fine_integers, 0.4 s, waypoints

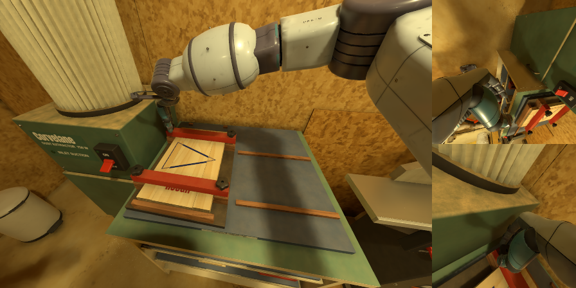R 798 208 906, 0 1 -100, 91 41 0, 26, tips 20 33 153, 29 78 154, 6 81 154. L 297 473 912, 51 -86 0, 0 0 100, 45, tips 21 -25 153, 30 -90 154, 6 -90 155. Base. Head 0 40. Camera 259 -1 1254, 77 0 -64, 0 -100 0
79809,20837,90621,-17064,-26300,-108,2614,2028,3274,15290,2903,7754,15449,613,8102,15419,29668,47298,91246,15319,4179,4227,4521,2146,-2484,15267,2998,-9041,15436,617,-9048,15486,0,0,0,-11,6990

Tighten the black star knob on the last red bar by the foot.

80209,20837,90821,-22682,-21727,13,1110,2469,6814,14125,2876,5598,14651,633,6954,14946,29647,47303,91263,15311,4179,4226,4528,2155,-2481,15268,3008,-9187,15464,618,-9078,15438,-8,-6,-2,-22,6994
